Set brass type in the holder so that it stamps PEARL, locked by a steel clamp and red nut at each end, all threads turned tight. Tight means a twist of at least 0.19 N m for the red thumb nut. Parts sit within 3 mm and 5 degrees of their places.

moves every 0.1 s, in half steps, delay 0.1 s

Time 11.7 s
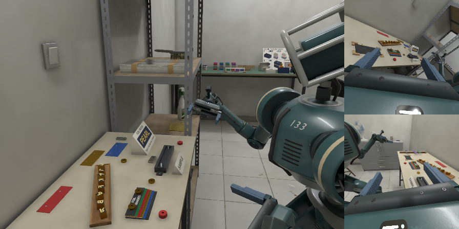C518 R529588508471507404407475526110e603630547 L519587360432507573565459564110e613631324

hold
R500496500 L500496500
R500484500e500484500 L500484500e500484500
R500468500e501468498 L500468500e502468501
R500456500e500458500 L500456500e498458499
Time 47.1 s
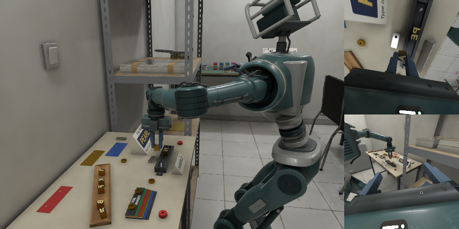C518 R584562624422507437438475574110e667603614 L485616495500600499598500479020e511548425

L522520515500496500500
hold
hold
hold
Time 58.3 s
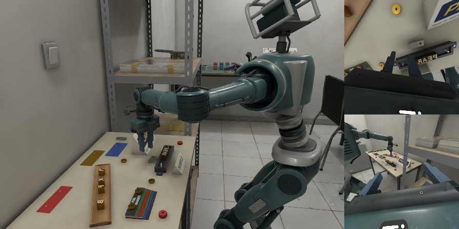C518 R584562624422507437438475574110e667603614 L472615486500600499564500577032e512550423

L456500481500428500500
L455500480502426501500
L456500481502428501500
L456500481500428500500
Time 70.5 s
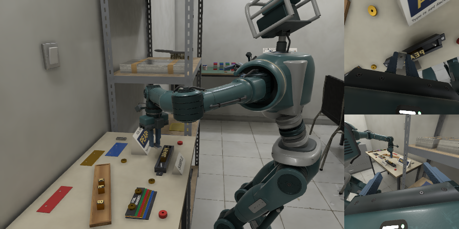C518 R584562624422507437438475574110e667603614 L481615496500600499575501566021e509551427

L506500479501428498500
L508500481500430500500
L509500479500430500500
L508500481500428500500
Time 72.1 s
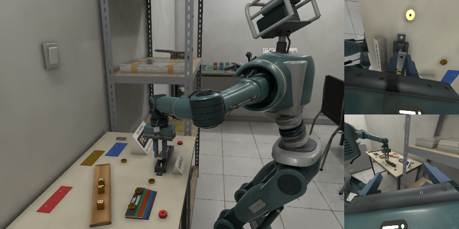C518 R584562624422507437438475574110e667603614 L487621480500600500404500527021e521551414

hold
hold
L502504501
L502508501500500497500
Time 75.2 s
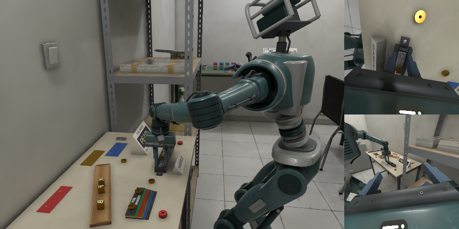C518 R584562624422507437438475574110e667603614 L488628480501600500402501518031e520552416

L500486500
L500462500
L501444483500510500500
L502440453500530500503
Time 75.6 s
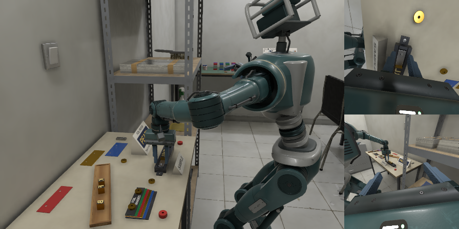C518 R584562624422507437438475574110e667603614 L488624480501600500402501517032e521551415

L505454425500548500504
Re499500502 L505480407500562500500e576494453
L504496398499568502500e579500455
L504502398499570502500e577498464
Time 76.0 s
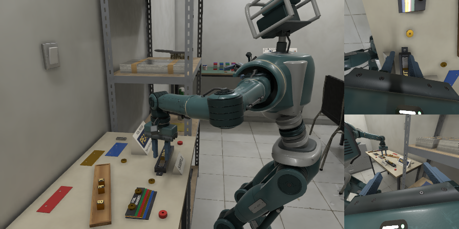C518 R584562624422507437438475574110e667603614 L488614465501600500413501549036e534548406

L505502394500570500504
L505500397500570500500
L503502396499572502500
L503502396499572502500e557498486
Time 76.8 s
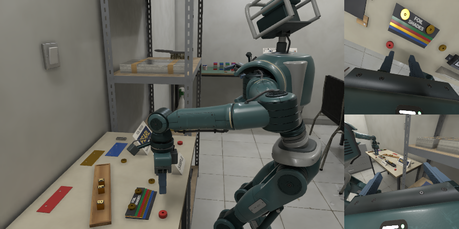C518 R584562624422507437438475574110e667603614 L491617420500600500499500600040e561547397

L499536472500518500500
L500516490
hold
hold
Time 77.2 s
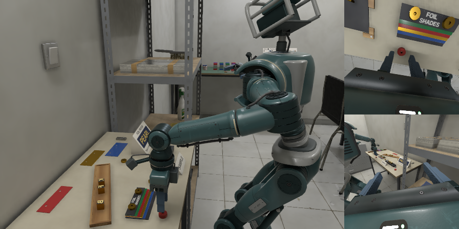C518 R584562624422507437438475574110e667603614 L491624412500600501517499599040e561547397

L500500500
L500504500
L500518500
L500530500498500499500
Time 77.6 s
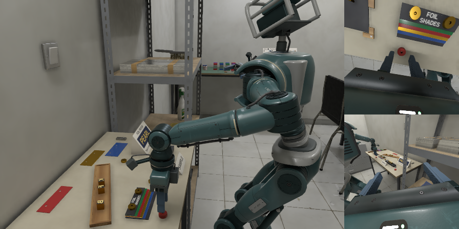C518 R584562624422507437438475574110e667603614 L491625412500600500516500599040e561547397

L500532500
L499530502
L500522500
L500514500
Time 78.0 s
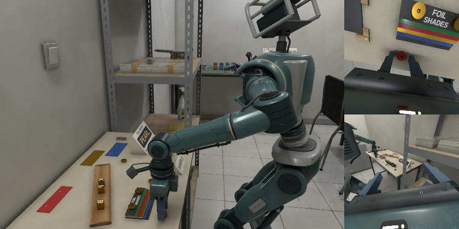C518 R584562624422507437438475574110e667603614 L491632412501600500516500599040e559547397

hold
hold
L500500500500500500473
hold
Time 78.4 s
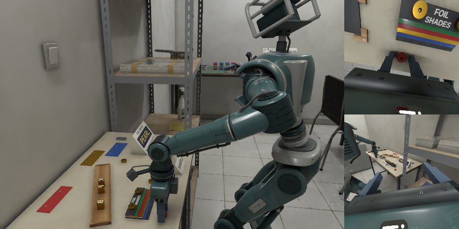C518 R584562624422507437438475574110e667603614 L491633412501600500516500599039e558547397

hold
hold
hold
hold
L500476500
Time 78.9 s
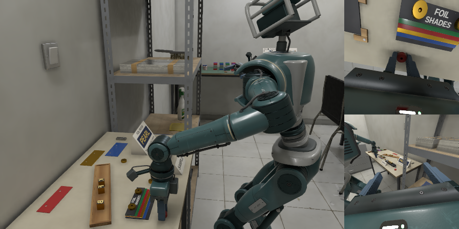C518 R584562624422507437438475574110e667603614 L491633412501600500516500599025e558547397

L500450500e517498498
L501436506500498500500e520498498
L500434516500492500500e514496498
L499444543500472500500e500500500
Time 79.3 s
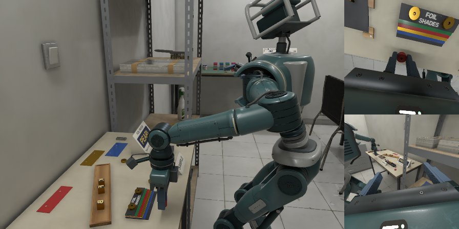C518 R584562624422507437438475574110e667604614 L491622413500600500515500599024e561547397

L499460573501450498500
L497480592501438498500
L496494596500436500500
L496500599500434500500
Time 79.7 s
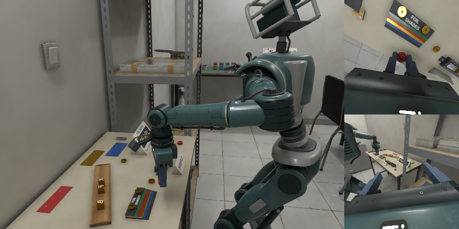C518 R584562624422507437438475574110e667603614 L490615430501600500477500597024e558546397

L496500599501432498500e443510514
L496500599501432498500e441514517
L496500599500432500500
L496500596502434501500
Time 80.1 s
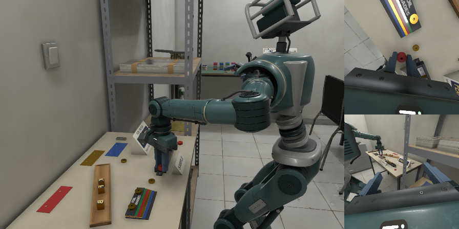C518 R584562624422507437438475574110e667603614 L489615452501600499433501574024e546548401

L497502597502434501500
L497508594501434498500
L496514589501440498500
L497524569502458501500
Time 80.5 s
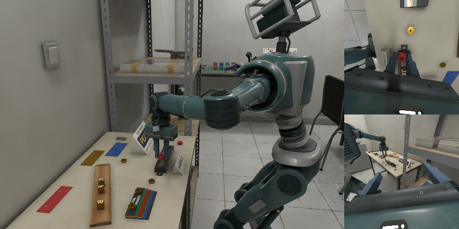C518 R584562624422507437438475574110e667603614 L488616473500600499406501533024e529549408

L497528546502476501500
L498518522
hold
hold
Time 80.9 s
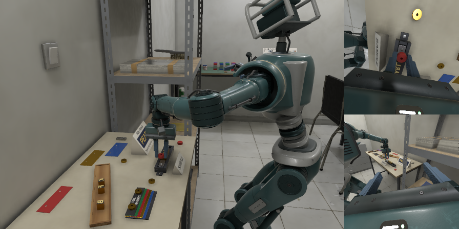C518 R584562624422507437438475574110e667603614 L488620482500600500402500518024e521551415

L501500498
L501502498
L499510494498498499500
L499520489
L497520490
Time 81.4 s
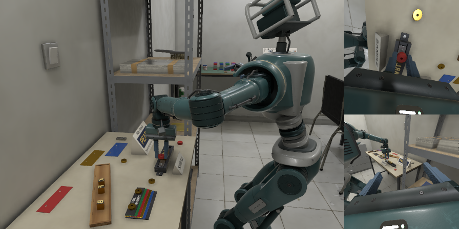C518 R584562624422507437438475574110e667603614 L488621481500600500401500517024e521551415

L499516494
L500514497
L500512500
L499510502
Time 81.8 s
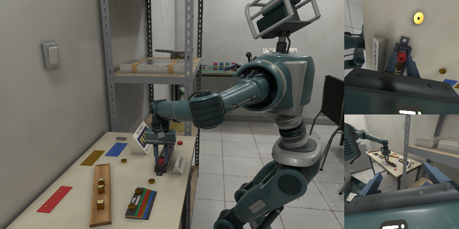C518 R584562624422507437438475574110e667603614 L488625479500600499401500517024e521551415

L500508500
L500506500
hold
hold
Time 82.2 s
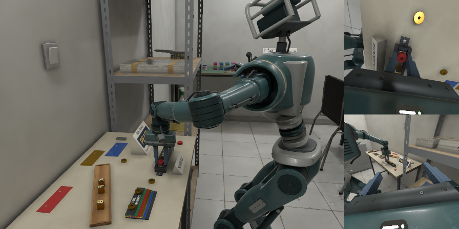C518 R584562624422507437438475574110e667603614 L488627480500600499401500517024e521551415

L500506500501544498500
L500506500500588500500
L500506500500602500500
L500506500500602500500
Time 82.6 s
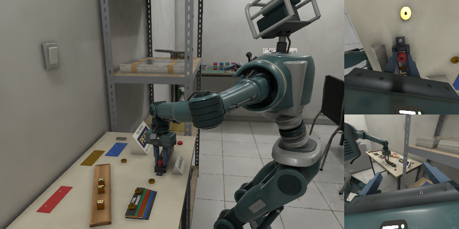C518 R584562624422507437438475574110e667603614 L488627480500600499417501555024e521551415

L500504500500604500500
L500504500500602500500
L500504500500602500500
L500504500500602500500
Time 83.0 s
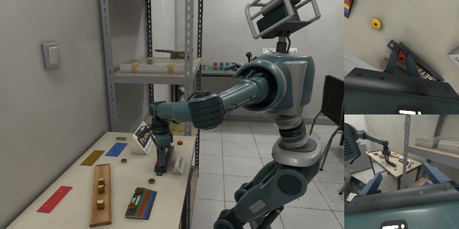C518 R584562624422507437438475574110e667603614 L488627480501600500479501598024e521552415

L500504500500604500500
L500504500500604500500
L500504500500604500500
L500504500500602500500
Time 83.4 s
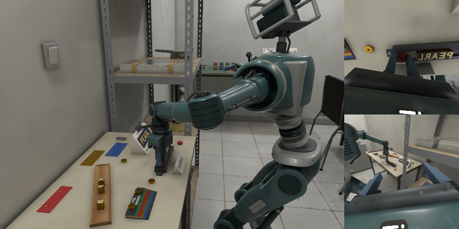C518 R584562624422507437438475574110e667603614 L488627480501600499554500584024e520552415

L500504500502602501500e498494499
L500504500502604501500
L500504500500602500500
L500504500500604500500
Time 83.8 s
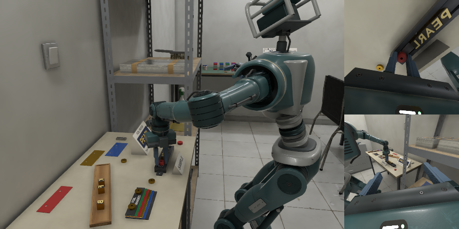C518 R584562624422507437438475574110e667603614 L488627480501600500597499523024e520551415

L500504500500604500500
L500504500500604500500
L500504500500604500500
L500504500502604501500
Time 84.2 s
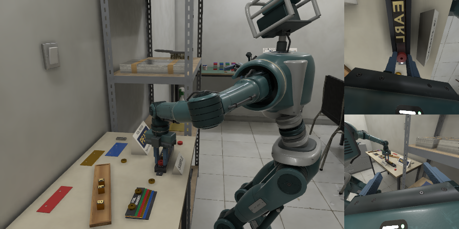C518 R584562624422507437438475574110e667603614 L488627480501600499585499447024e520551415

L500504500502602501500
L500502500500602500500
L500502500500602500500
L500502500500604500500
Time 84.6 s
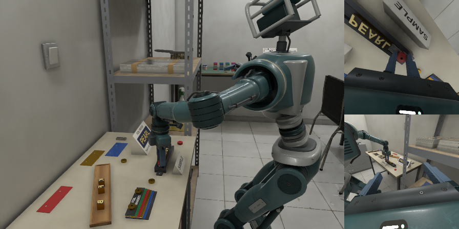C518 R584562624422507437438475574110e667603614 L488627480501600499523499403024e520552415

L500502500500604500500
L500502500500602500500
L500502500500602500500
L500502500500594500500
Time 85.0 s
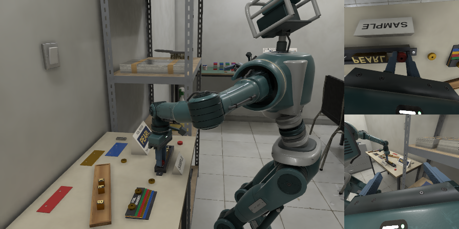C518 R584562624422507437438475574110e667603614 L488627480501600499448500415024e520552415

L500502500500560500500
hold
hold
hold
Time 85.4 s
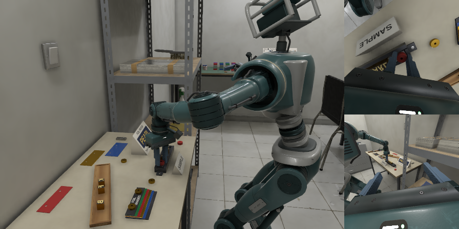C518 R584562624422507437438475574110e667603614 L488627480501600499421500438024e520552415

L500502500500500500510
L500502500500500500509
hold
hold
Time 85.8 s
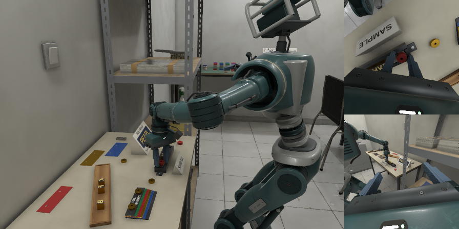C518 R584562624422507437438475574110e667603614 L488627480501600499421500438033e520552415

L500500500500476500500
L500500500500432500500
L500500500500402500500
L500500500500392500500
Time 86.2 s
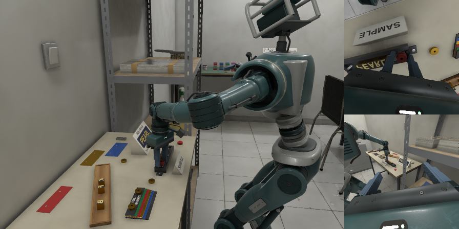C518 R584562624422507437438475574110e667603614 L488627480501600499446500416033e520552415

L500500500500390500500
L500498500500392500500
L500498500500390500500
L500500500500390500500
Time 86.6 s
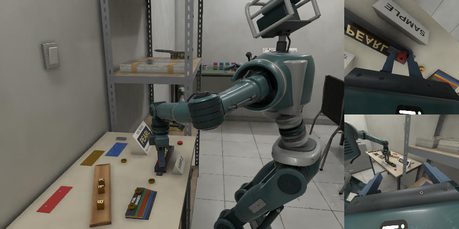C518 R584562624422507437438475574110e667603614 L488627480501600499527499404033e521552415

L500500500500390500500
L500500500500390500500
L500500500500392500500
L500500500500392500500
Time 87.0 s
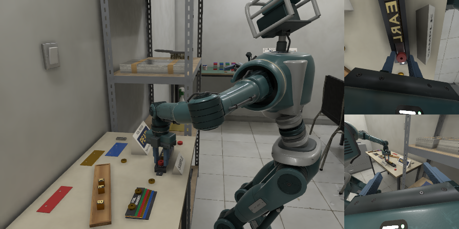C518 R584562624422507437438475574110e667603614 L488627480501600499590499455033e521552415

L500500500500390500500
L500500500500390500500
L500500500500392500500
L500500500500392500500
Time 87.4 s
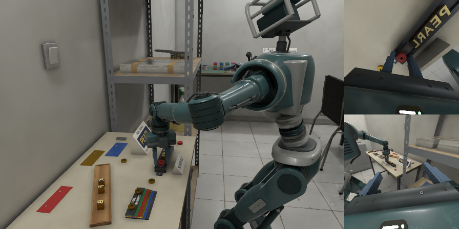C518 R584562624422507437438475574110e667603614 L488627480501600500593499536033e521552415

L500500500500390500500
L500500500500390500500
L500500500500392500500
L500500500500392500500
